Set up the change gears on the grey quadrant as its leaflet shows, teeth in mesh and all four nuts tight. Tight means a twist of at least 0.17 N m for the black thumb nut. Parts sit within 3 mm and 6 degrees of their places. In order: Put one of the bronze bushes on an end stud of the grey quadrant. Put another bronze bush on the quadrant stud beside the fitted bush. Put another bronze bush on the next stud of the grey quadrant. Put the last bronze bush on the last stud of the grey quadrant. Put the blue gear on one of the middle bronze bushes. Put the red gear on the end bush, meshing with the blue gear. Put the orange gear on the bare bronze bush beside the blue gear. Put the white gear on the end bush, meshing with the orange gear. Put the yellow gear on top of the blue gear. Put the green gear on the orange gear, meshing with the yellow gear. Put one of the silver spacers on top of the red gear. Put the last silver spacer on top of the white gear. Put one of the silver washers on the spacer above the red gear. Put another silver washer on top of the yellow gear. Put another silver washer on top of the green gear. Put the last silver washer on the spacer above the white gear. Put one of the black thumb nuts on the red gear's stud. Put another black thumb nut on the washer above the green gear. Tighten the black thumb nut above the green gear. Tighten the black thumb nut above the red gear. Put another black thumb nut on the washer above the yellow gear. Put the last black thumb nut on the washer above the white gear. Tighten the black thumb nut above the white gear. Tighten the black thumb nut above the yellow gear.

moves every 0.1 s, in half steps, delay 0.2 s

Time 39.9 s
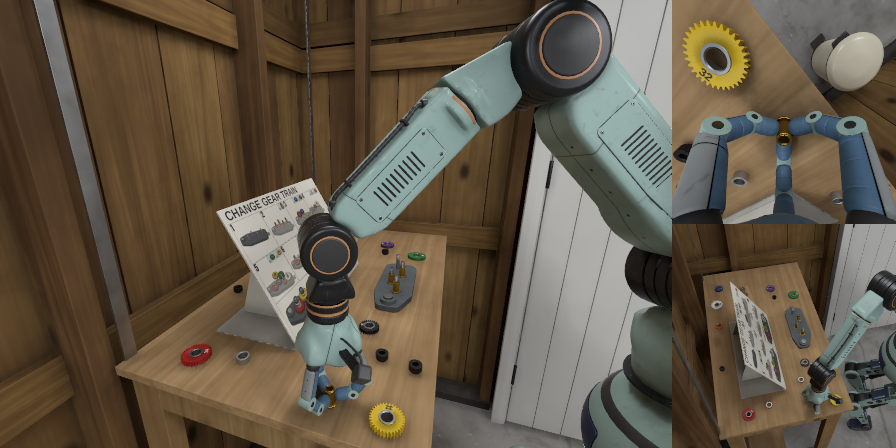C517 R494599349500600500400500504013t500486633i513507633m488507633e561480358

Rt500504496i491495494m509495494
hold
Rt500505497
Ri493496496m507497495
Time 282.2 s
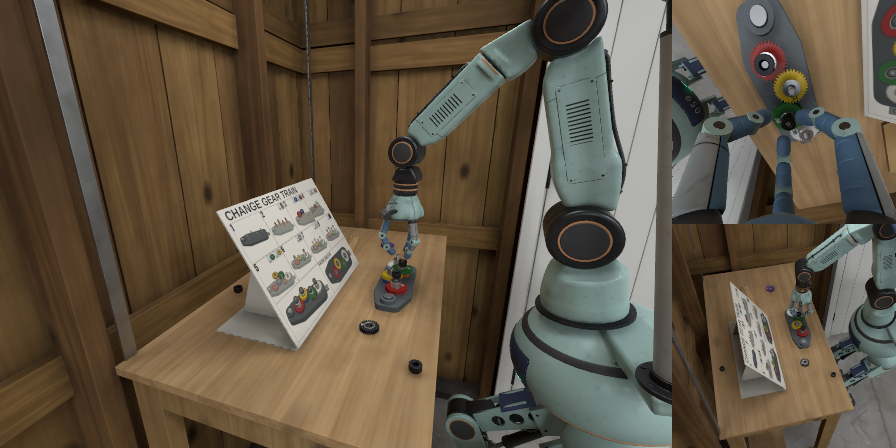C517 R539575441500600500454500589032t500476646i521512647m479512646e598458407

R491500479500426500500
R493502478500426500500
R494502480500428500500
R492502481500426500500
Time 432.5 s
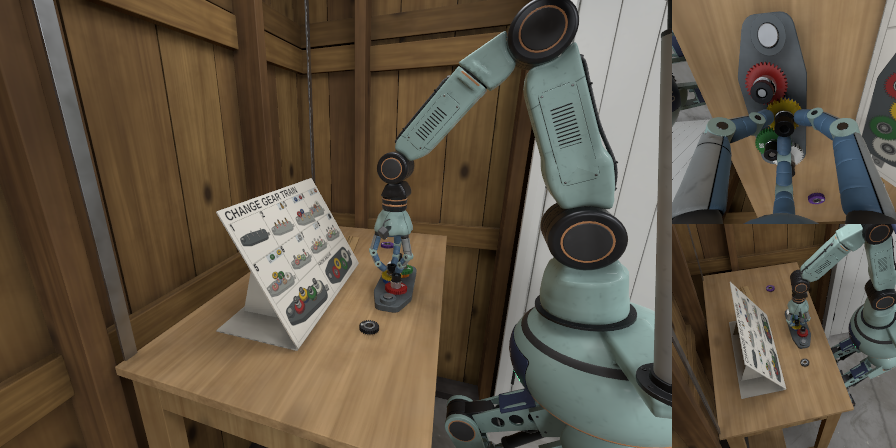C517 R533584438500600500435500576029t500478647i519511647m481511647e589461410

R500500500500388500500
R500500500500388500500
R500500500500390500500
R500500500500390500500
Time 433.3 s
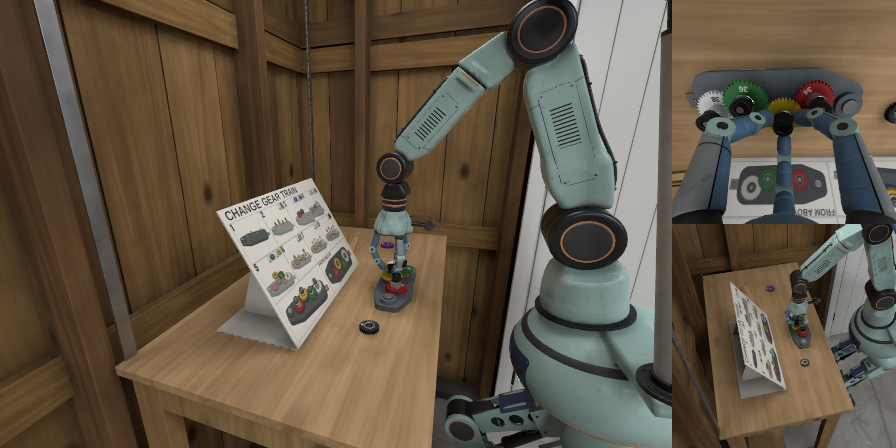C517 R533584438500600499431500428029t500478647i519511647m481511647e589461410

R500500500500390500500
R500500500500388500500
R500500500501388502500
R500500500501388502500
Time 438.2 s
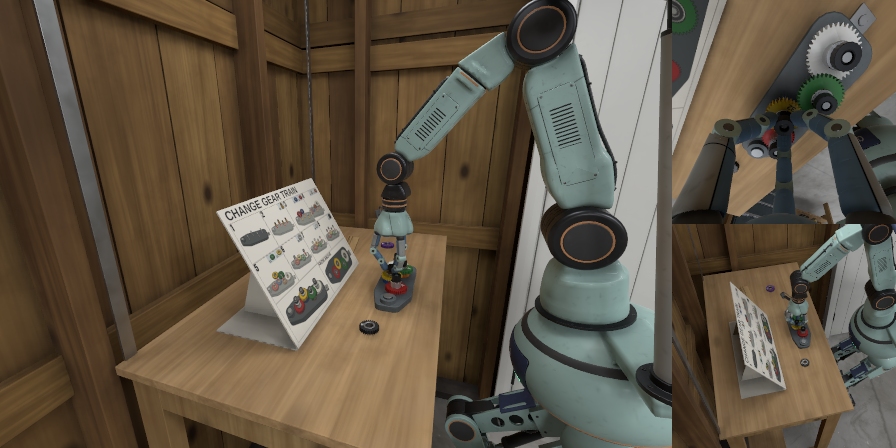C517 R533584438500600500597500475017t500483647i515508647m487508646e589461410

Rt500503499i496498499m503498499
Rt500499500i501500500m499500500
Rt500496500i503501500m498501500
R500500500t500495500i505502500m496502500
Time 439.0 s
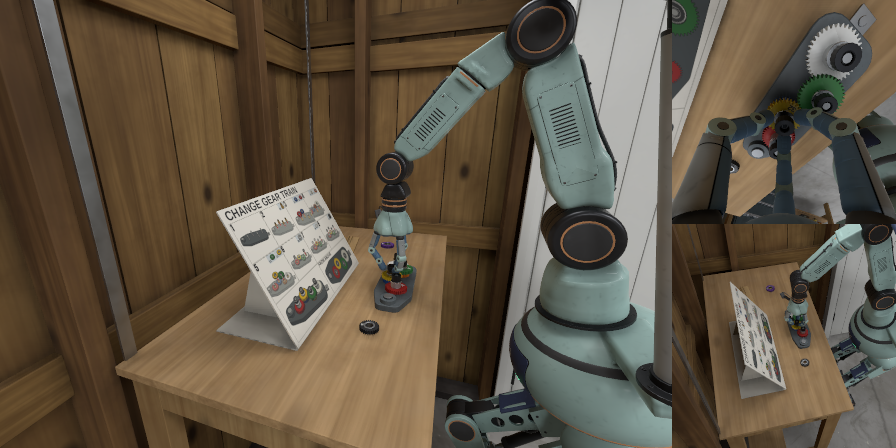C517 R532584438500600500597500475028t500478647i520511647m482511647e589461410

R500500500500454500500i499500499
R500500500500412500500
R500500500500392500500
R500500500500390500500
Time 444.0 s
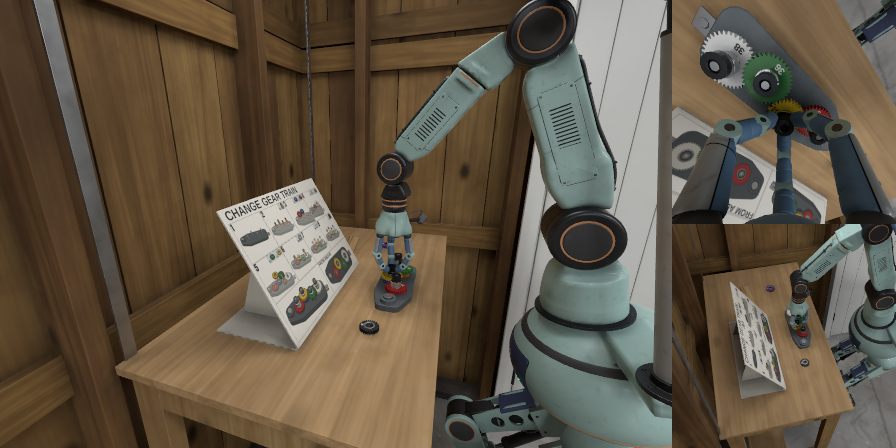C517 R532584439500600500470500404017t500484647i515508647m486508646e589461410

R501500497500610500500
R501500497500612500500
R499500498500612500500
R499500498498610501500
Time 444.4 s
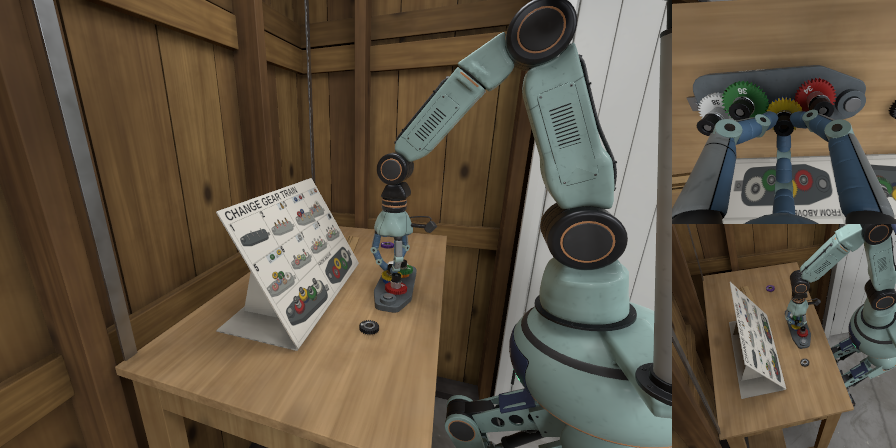C517 R533584438500600500409500458017t500483647i514509646m486508646e589461410

R499498498498612501500
R499498498499612498500
R499500498499612498500
R499500498500612500500
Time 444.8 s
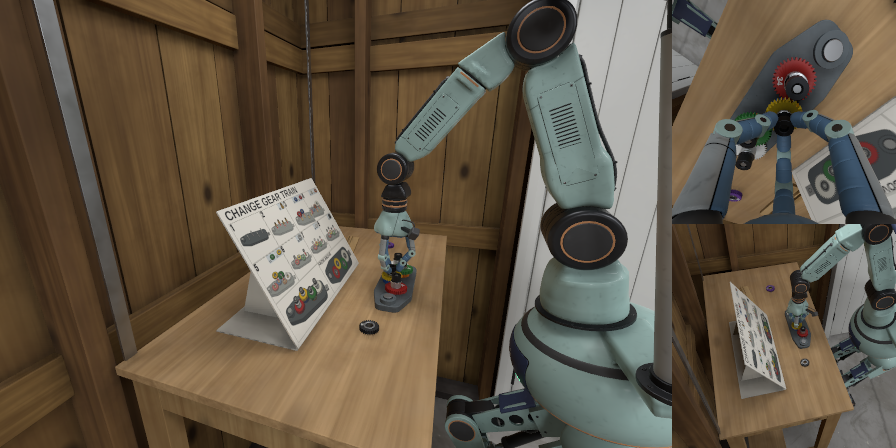C517 R533584438500600500404500528017t500484647i514509646m486508646e589461410

R499500498501612502500
R499500498500612500500
R499498498500612500500
R499500498500612500500
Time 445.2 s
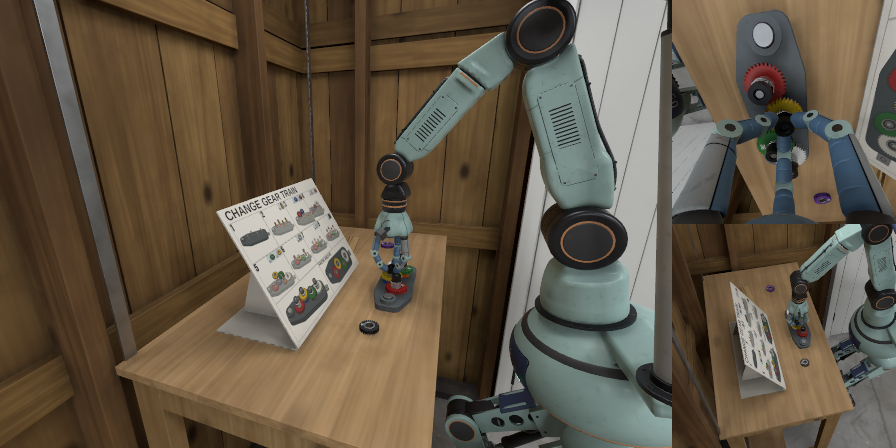C517 R533584438500600500466500594017t500484647i514509646m486509646e588461410

R499500498500612500500
R500498500500612500500
R500500500500612500500m513490492
R500500500500612500500
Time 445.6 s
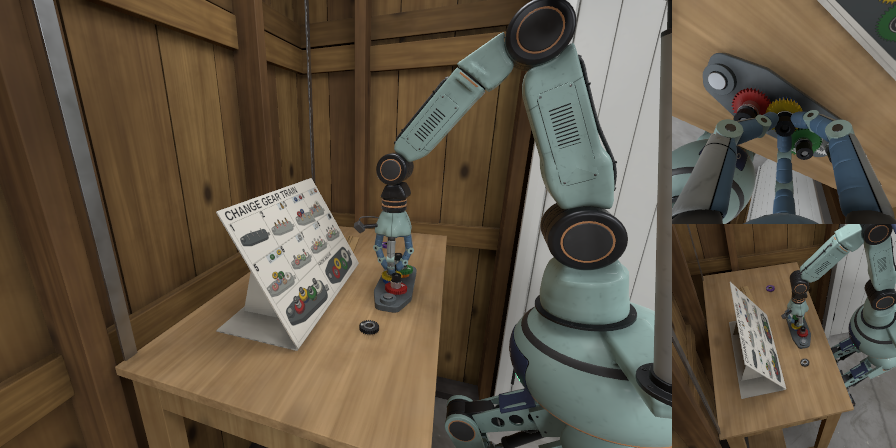C517 R533584438500600500547500588017t500484647i515509647m486509646e588461410

R500498500500612500500
R500500500500610500500
R500500500500610500500
R500498500502604499500
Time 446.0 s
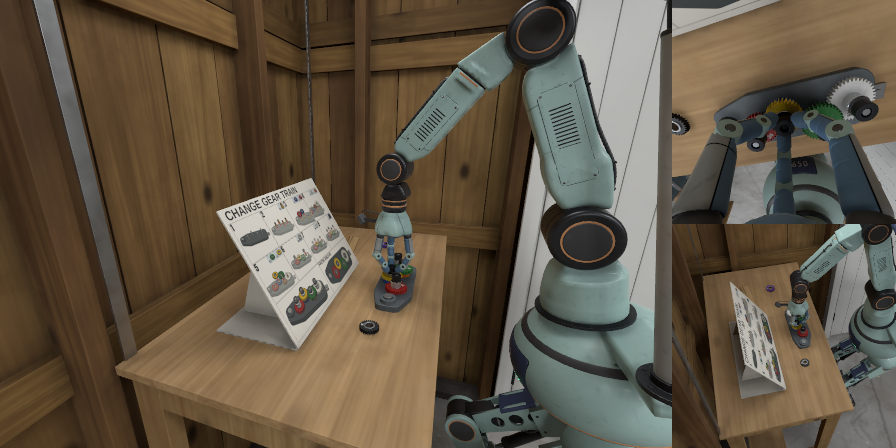C517 R532585438500600499597500525017t500484647i515509646m486508646e588461410

R500500500502566499500
hold
hold
hold
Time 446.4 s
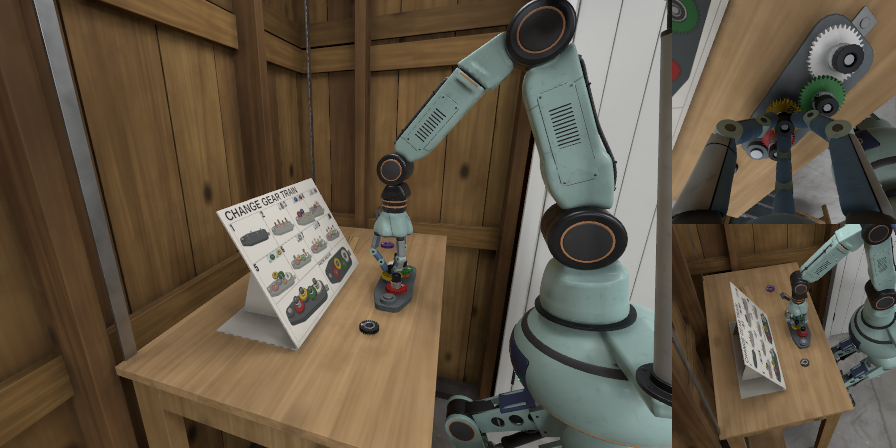C517 R532585438500600500597500475017t500484647i515509646m486508646e588461410

Rt500506498i493496497m507495497
Rt500499500i499500500m501500500
Rt500498500i502501500m498501500
Rt500496500i504502500m496502500
R500500500t500494499i505502499m495503499
hold
Rt500497499i501501500m498501500
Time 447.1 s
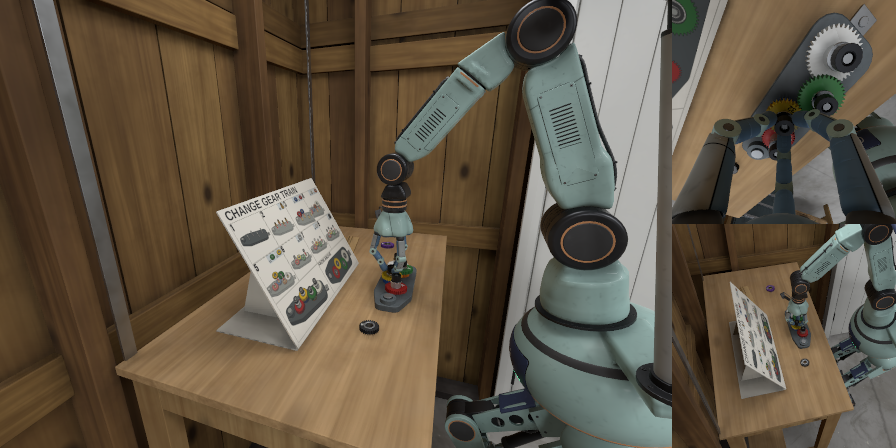C517 R532585438500600500597500475022t500482647i517510647m484509647e588461410

hold
R500500500500478500500t500501500i499500500
R500500500500436500500
R500500500500406500500
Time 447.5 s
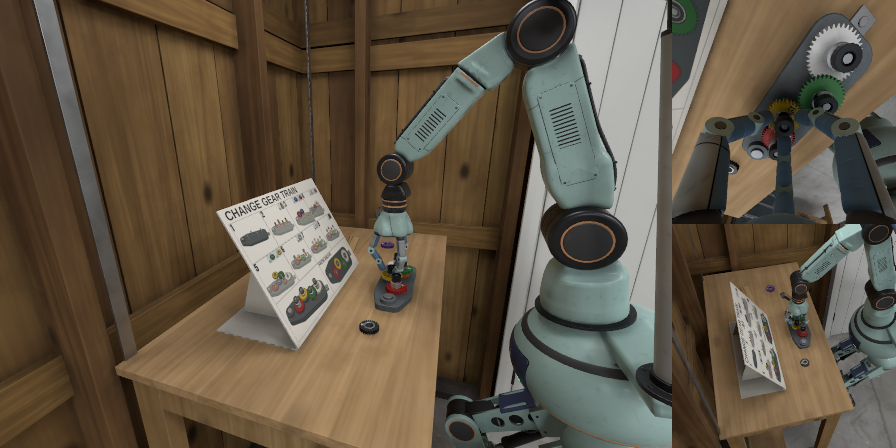C517 R532585438500600500597500477030t500477646i520512647m481511646e589461410

R500500500500398500500
R500500500500396500500
R500500500500396500500
R500500500500396500500
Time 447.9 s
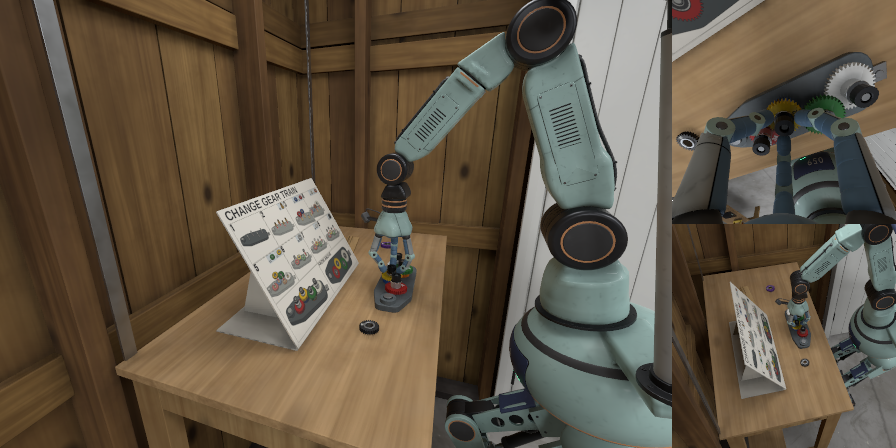C517 R532585438500600500590500543029t500478646i519512646m480511646e588461410

R500500500500394500500
R500500500500396500500
R500500500500398500500
R500500500500396500500
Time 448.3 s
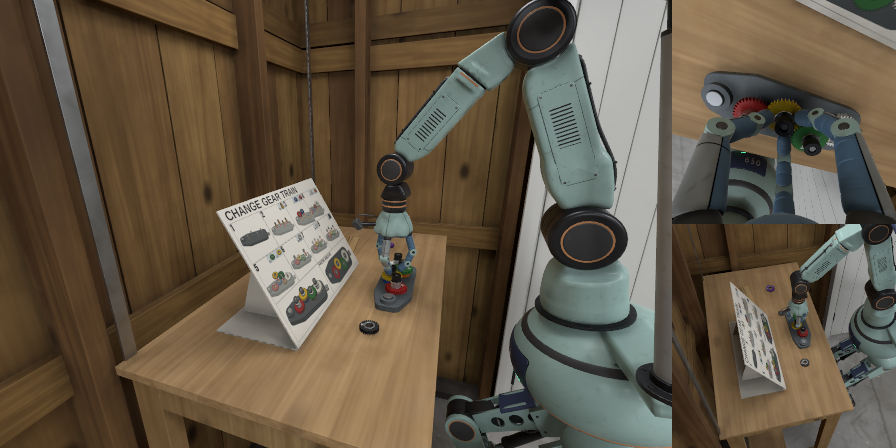C517 R532585438500600500533500594029t500478646i519512646m480511646e589461410

R500500500500396500500
R500500500500396500500
R500500500500396500500
R500500500500396500500
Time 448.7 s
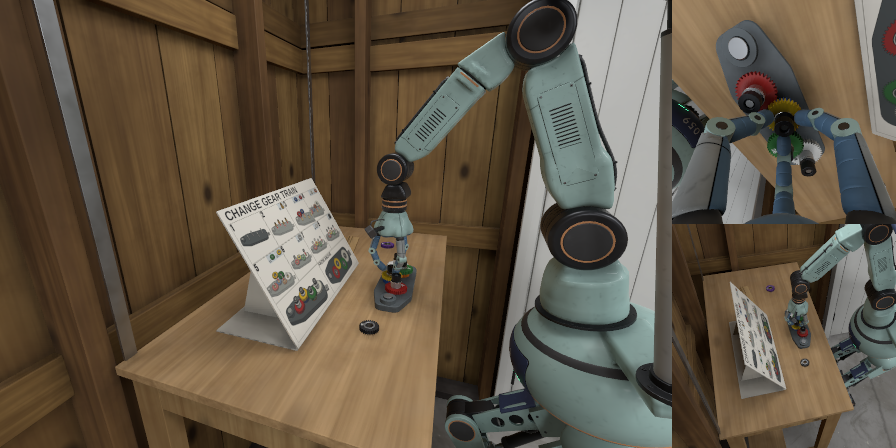C517 R532585438500600500458500591029t500478646i519512646m480511646e589461410

R500500500500396500500
R500500500500398500500
R500500500500396500500
R500500500500396500500
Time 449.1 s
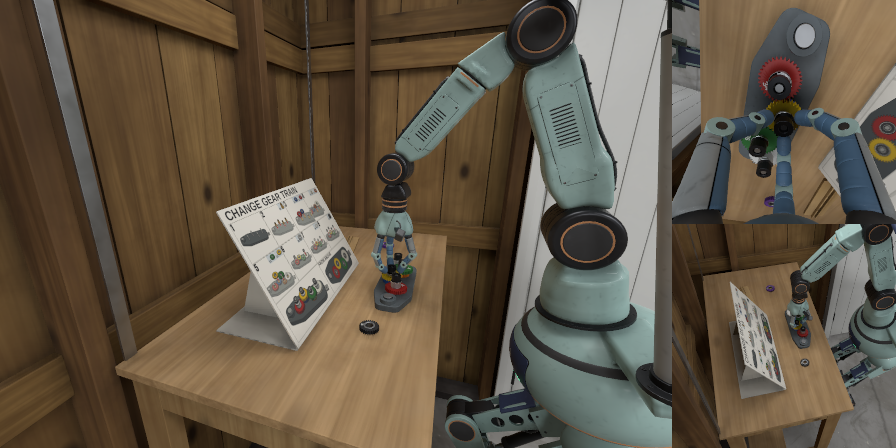C517 R533585438500600500406500535029t500478646i519512646m480511646e589461410

R500500500500396500500
R500500500500396500500
R500500500500394500500
R500500500502396499500i502499501
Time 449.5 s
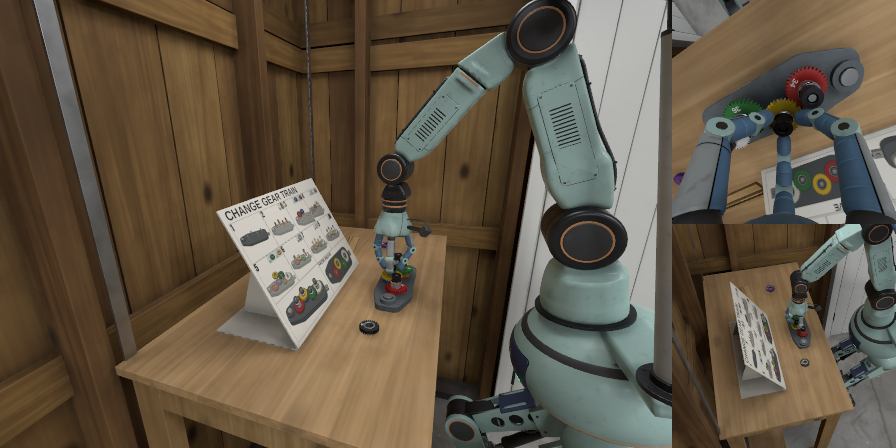C517 R532584438500600499409500459029t500478646i519512646m480511646e589461410

R500500500503396501500
R500500500500396500500
R500500500500396500500
R500500500500396500500
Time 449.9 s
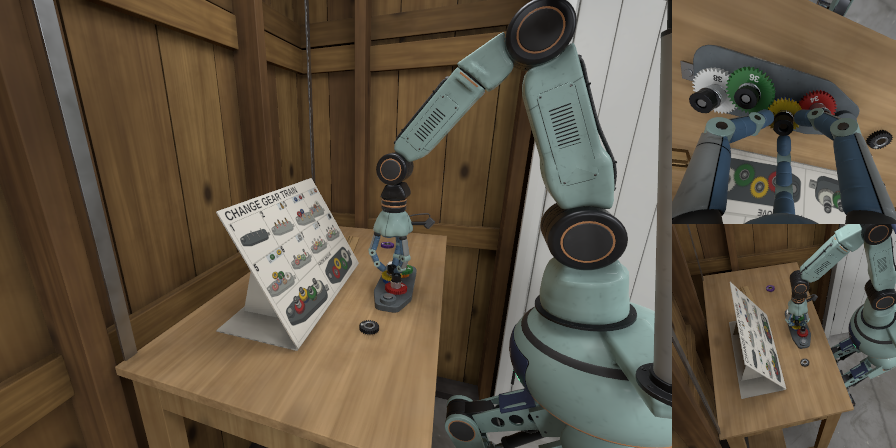C517 R532584438500600500455500411029t500478646i519511647m480511646e588461410

R500500500500396500500
R500500500500396500500
R500500500500396500500
R500500500500418500500
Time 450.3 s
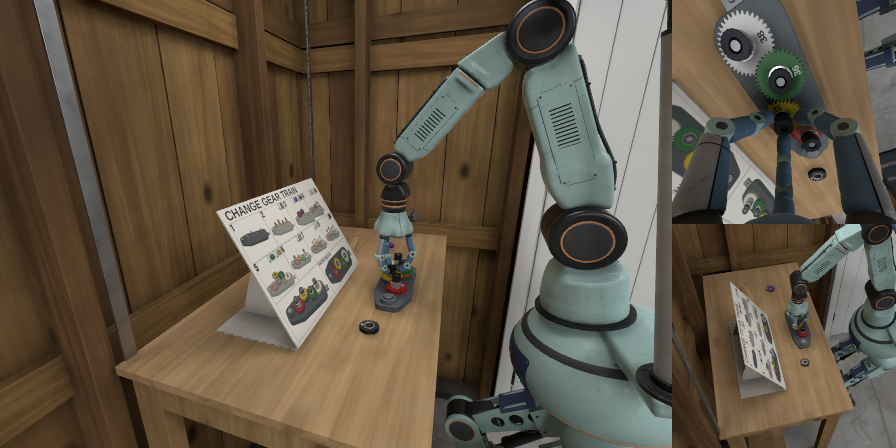C517 R532584438500600500540500408029t500478646i520511647m480511646e588461410

R500500500498462501500
hold
hold
hold
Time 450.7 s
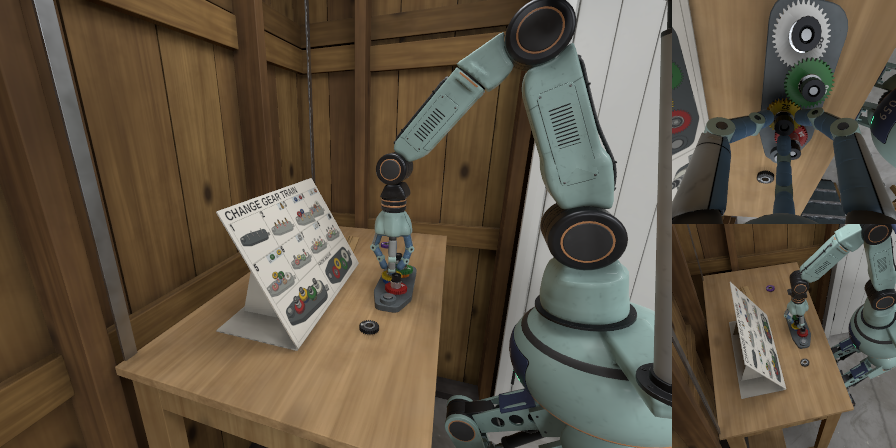C517 R532584438500600499577499436029t500478646i520511647m480511646e588461410

Rt500505500i495497500m504498500
hold
Ri495497500m504498500
Rt500505500i495497499m504498500
Rt500499500i499499499m504498500
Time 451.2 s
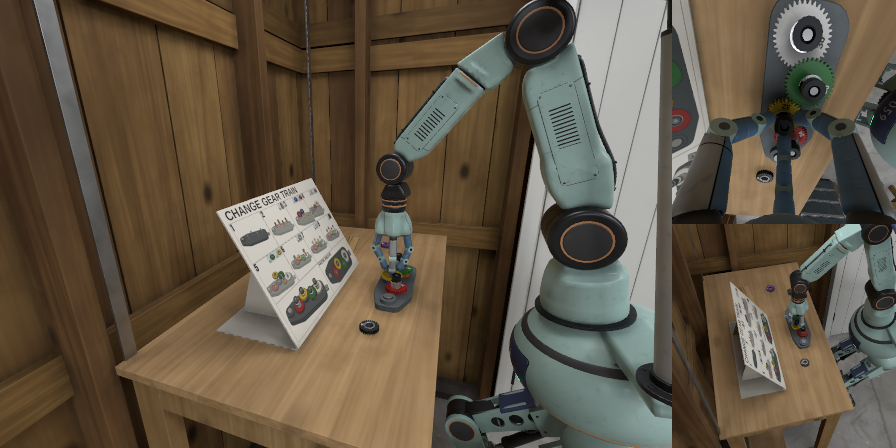C517 R532584438500600499577499436022t500482647i516509647m483510647e588461410

Rt500499500m504497500
R500500500500522500500t500504498i494497497m504498498
R500500500500564500500t500509497i489494495m508495495
R500502500502594499500t500510496i488493494m509494494
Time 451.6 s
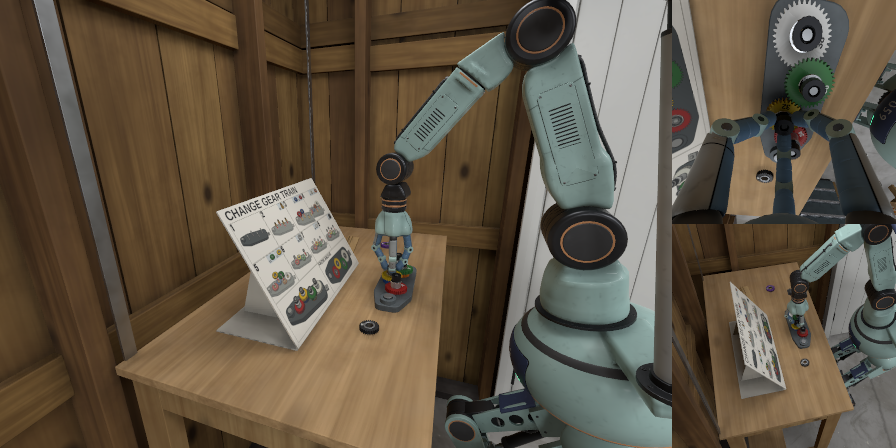C517 R533584438500600499573499431020t500481647i516509647m486508647e588461410

R500500500502602499500i487494494m510493494
R500500500500604500500t500510496i487493494m511493494
R500500500500606500500t500511495i485493493m512492493
R500500500500604500500i485492492
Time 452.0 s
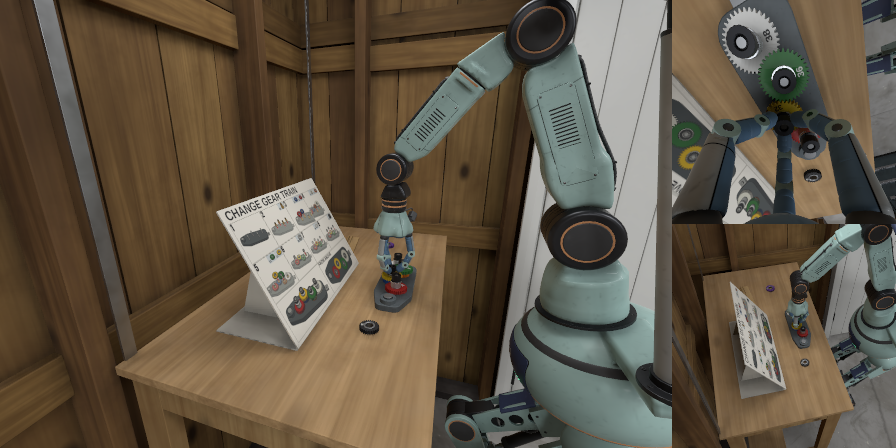C517 R532585438500600500508500400017t500483647i515508647m486509646e588461410

R499500498500602500500
R499500498500604500500
R500500500499604498500i485493492
R500500500498606501500
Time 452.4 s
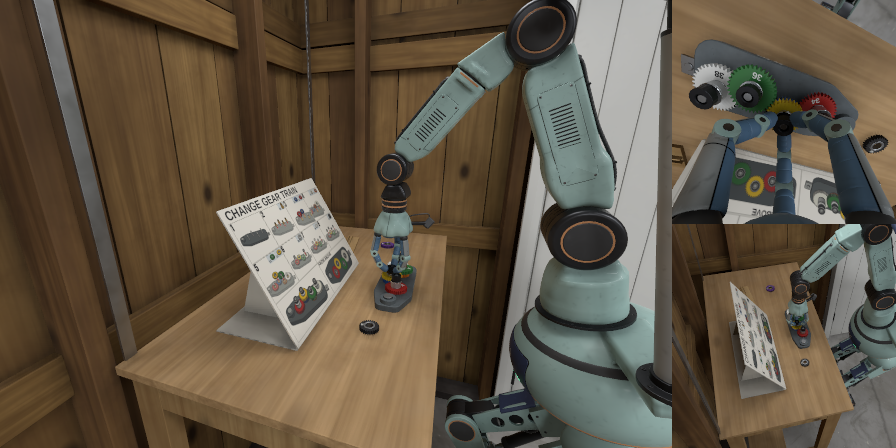C517 R532585438500600500444500417017t500483647i514508647m486508646e588461410

R500500500500604500500
R501500497500604500500
R499500498500604500500
R500500500500604500500
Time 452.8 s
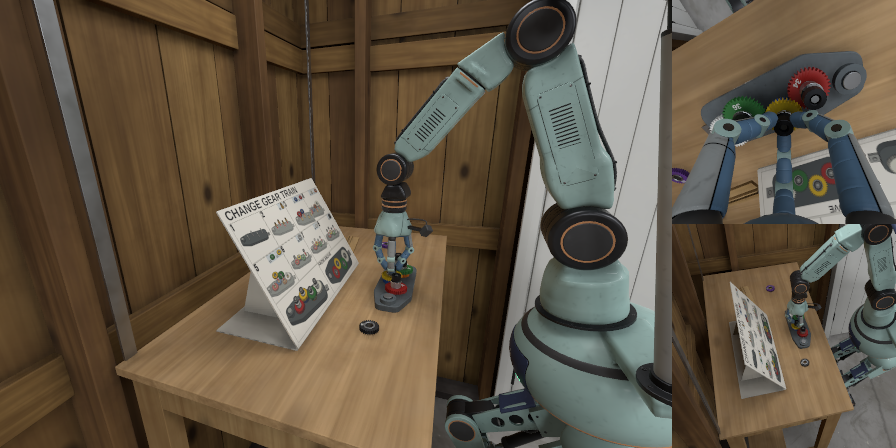C517 R532585438500600500400500491017t500483647i514508646m486508646e588461410

R500500500500604500500
R500500500498602501500
R499500498498604501500
R499500498500606500500
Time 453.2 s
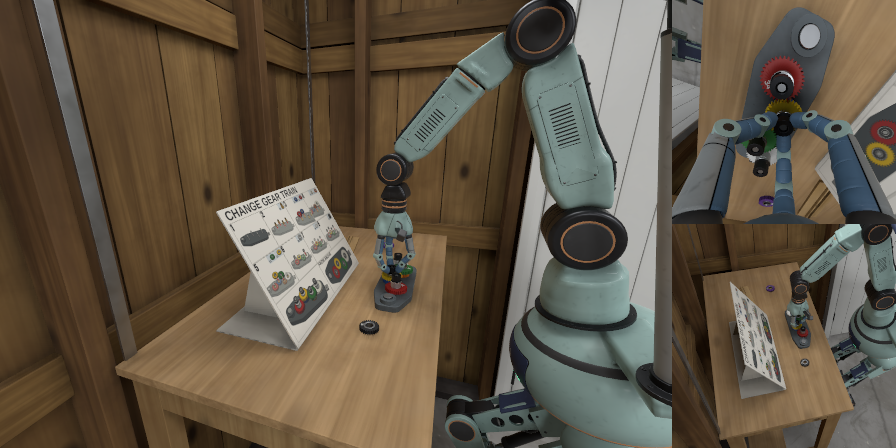C517 R532585438500600500423500563017t500483647i514508646m485508646e588461410

R499500498500604500500
R500500500500602500500
R500500500500604500500
R499500498500606500500
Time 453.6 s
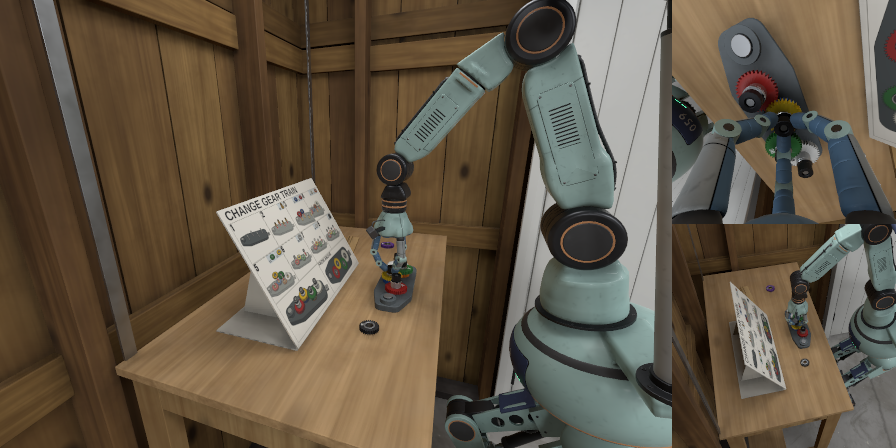C517 R532585438500600500480500598017t500484646i513509646m485508646e588461410

R501500497500604500500
R502500499500604500500
R500500500500604500500
R499500498500604500500
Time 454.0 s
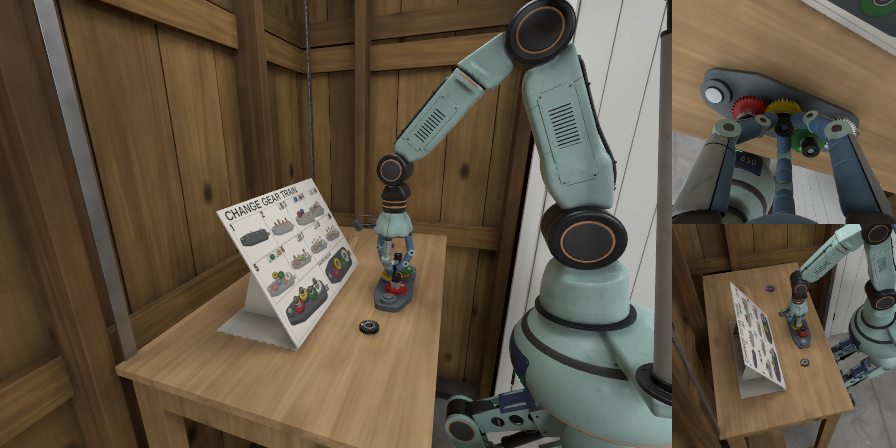C517 R533585438500600500563500578017t500484646i514509646m486509646e588461410

R499500498500604500500
R500500500500604500500
R500500500500604500500
R501500497500580500500
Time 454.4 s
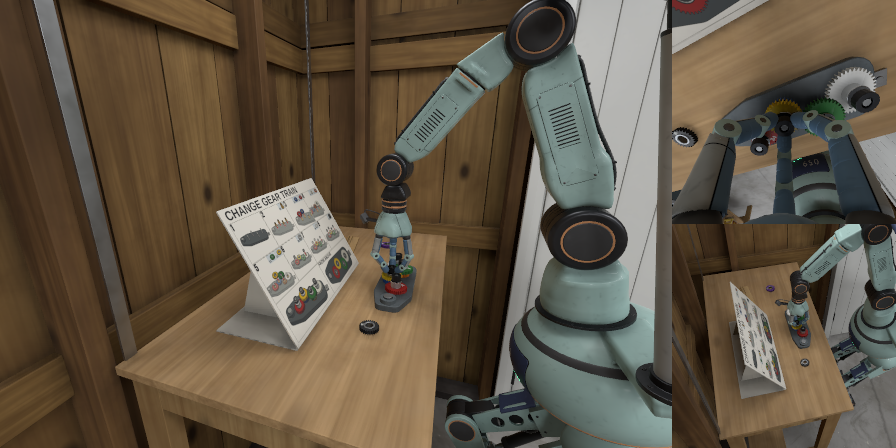C517 R532585438500600500599500511017t500484646i514509646m486509646e588461410

R499500498500540500500
hold
hold
Rt499508496i488494494m510494495
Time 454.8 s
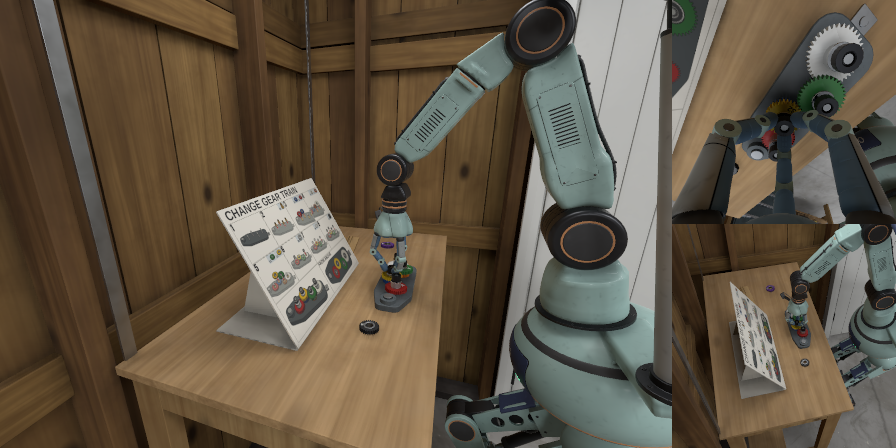C517 R532585438500600500597500474017t500484646i514509646m486509646e588461410

Rt500503499i496498499m503498499
R502500499t500499500i501500500m499500500
Rt500497500i503501500m497501500
Rt500496500i504502500m496502500
hold
Ri502502500
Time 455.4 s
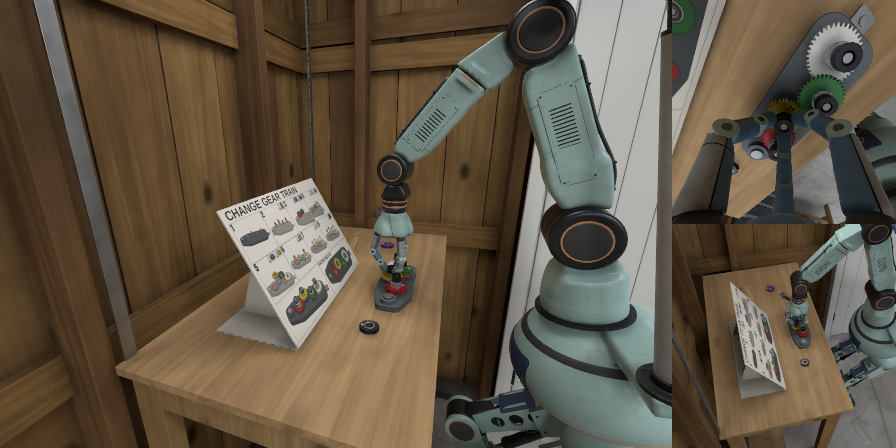C517 R533585438500600500597500475023t500481647i517510647m484510646e588461410

Rt500499500
R499500498500494500500
R499500498500458500500m498501500
R500500500500418500500
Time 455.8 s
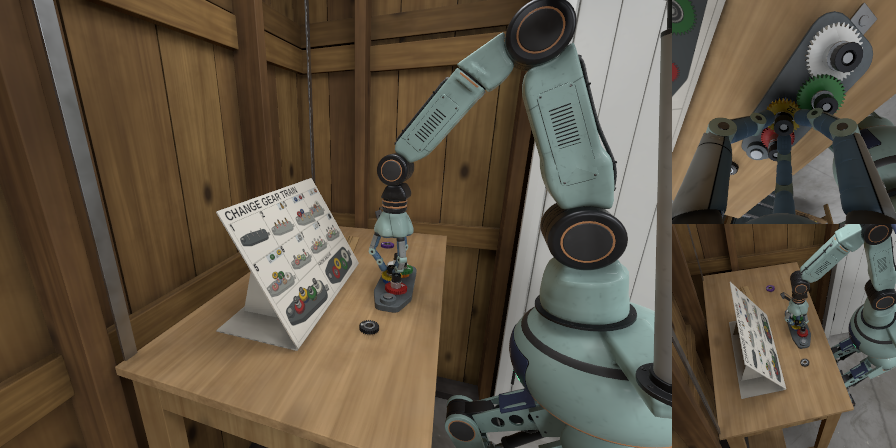C517 R533585438500600500597500477027t500479647i519511647m482511646e588461410

R500500500500398500500
R500500500500396500500t500499500
R500500500500398500500
R500500500500396500500
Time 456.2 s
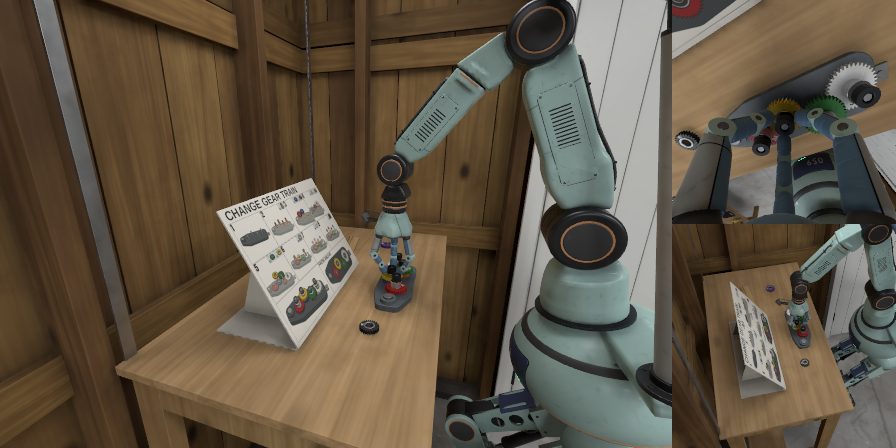C517 R533585438500600500590500544028t500478647i519512647m481512646e588461410

R500500500500394500500
R500500500498396501500
R500500500498396501500
R501500502500398500500
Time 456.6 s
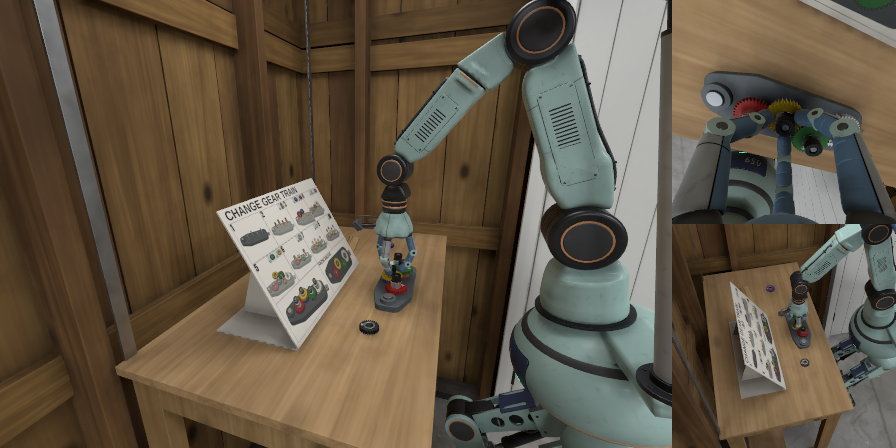C517 R533585438500600500542500591029t500478647i519512647m481512646e588461410

R501500502500396500500
R500500500500396500500
R500500500500396500500
R500500500500396500500
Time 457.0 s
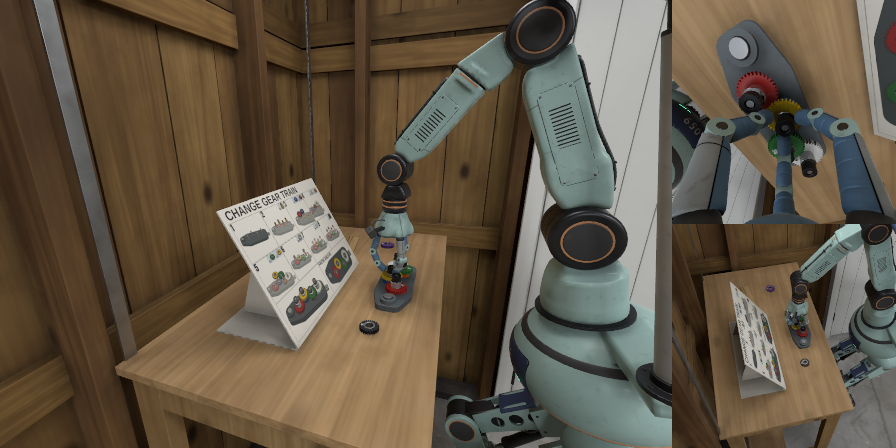C517 R533585438500600500458500591029t500478647i519512647m481512646e588461410

R498500501500396500500
R500500500500396500500
R500500500500396500500
R500500500500396500500
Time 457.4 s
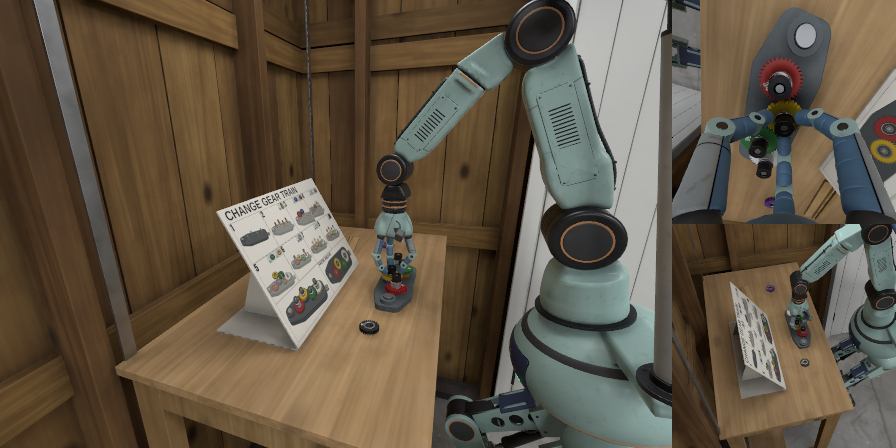C517 R533585438500600500406500535029t500478647i519512647m481512646e588461410

R500500500500396500500
R500500500500396500500
R500500500500394500500
R502500499500396500500i502498500
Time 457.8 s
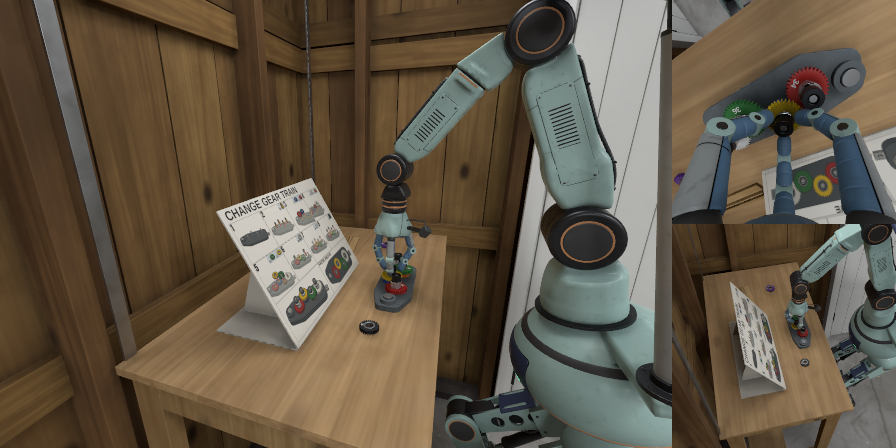C517 R533585438500600500409500459029t500478647i518513647m481512646e588461410

R502502499500396500500
R500500500501396502500i504499500
R500500500500398500500i501500500
R500500500500396500500
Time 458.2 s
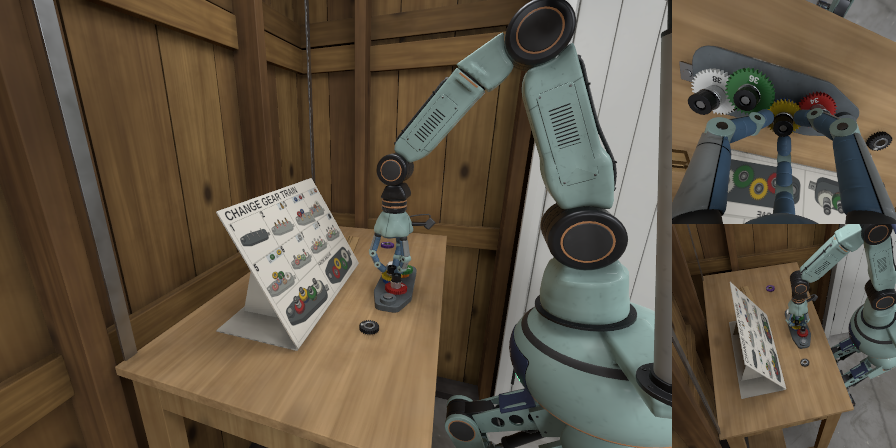C517 R533585438500600500464500407029t500478647i519511646m481512646e588461410

R499500498500396500500
R500500500500396500500
R500500500500396500500
R500500500500404500500
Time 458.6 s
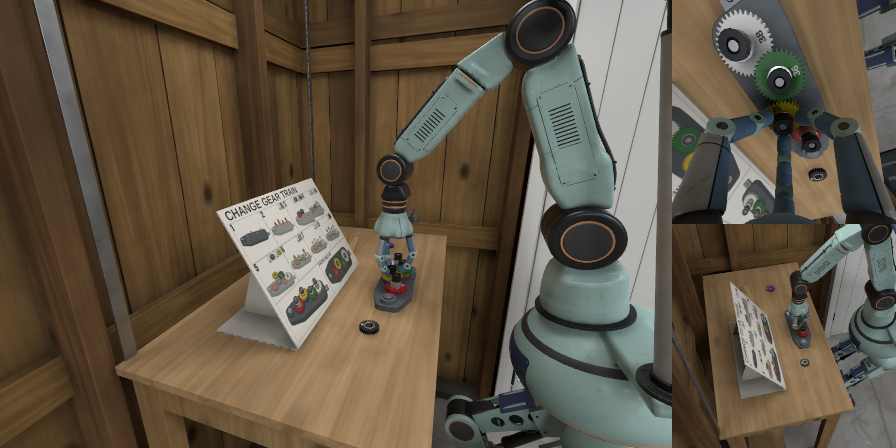C517 R533585438500600500531500405029t500478647i520511646m481512646e588461410

R500500500500438500500
hold
R500500500498496501500
hold
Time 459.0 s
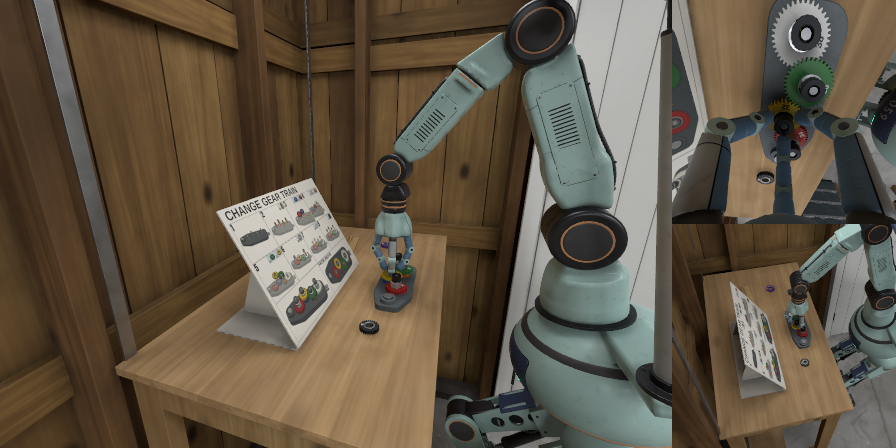C517 R533585438501600500577499436029t500478647i520511646m480510646e588461410

hold
Rt500505500i496498500m504499501
hold
Rt500505500i496498500m504498500
